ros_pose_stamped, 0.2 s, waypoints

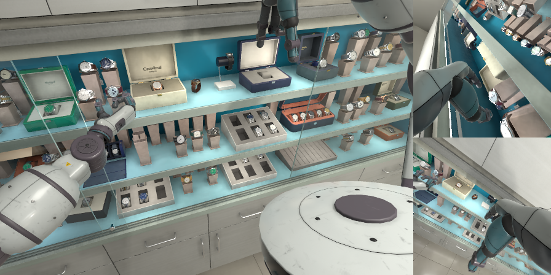R 498 -105 1637, 0 0 -100, 100 0 0, 85, tips 21 -14 152, 22 129 153, 8 54 93. L 792 326 1450, 94 21 28, -20 98 -7, 46, tips 22 -13 153, 21 -103 155, 9 -54 93. Camera 13 215 1768, 79 -23 -57, -30 -95 -4
right_pose: {position: {x: 0.4977, y: -0.1054, z: 1.6374}, orientation: {x: -0.707, y: -0.707, z: 0.000, w: 0.000}}
right_gripper: {position: 0.0852}
right_thumb: {thumb_x: 0.0214, thumb_y: -0.0139, thumb_z: 0.1518}
right_index: {index_x: 0.0219, index_y: 0.1291, index_z: 0.1526}
right_middle: {middle_x: 0.0084, middle_y: 0.0544, middle_z: 0.0929}
left_pose: {position: {x: 0.7918, y: 0.3256, z: 1.4500}, orientation: {x: -0.088, y: 0.593, z: 0.061, w: 0.798}}
left_gripper: {position: 0.0458}
left_thumb: {thumb_x: 0.0215, thumb_y: -0.0126, thumb_z: 0.1532}
left_index: {index_x: 0.0212, index_y: -0.1031, index_z: 0.1548}
left_middle: {middle_x: 0.0087, middle_y: -0.0543, middle_z: 0.0926}

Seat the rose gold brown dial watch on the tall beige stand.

right_pose: {position: {x: 0.5106, y: -0.1037, z: 1.6284}, orientation: {x: -0.707, y: -0.707, z: 0.000, w: 0.001}}
right_gripper: {position: 0.0807}
right_thumb: {thumb_x: 0.0214, thumb_y: -0.0114, thumb_z: 0.1523}
right_index: {index_x: 0.0209, index_y: 0.1211, index_z: 0.1540}
right_middle: {middle_x: 0.0088, middle_y: 0.0547, middle_z: 0.0936}
left_pose: {position: {x: 0.7918, y: 0.3255, z: 1.4501}, orientation: {x: -0.088, y: 0.593, z: 0.061, w: 0.798}}
left_gripper: {position: 0.0459}
left_thumb: {thumb_x: 0.0216, thumb_y: -0.0127, thumb_z: 0.1532}
left_index: {index_x: 0.0209, index_y: -0.1031, index_z: 0.1548}
left_middle: {middle_x: 0.0087, middle_y: -0.0547, middle_z: 0.0916}
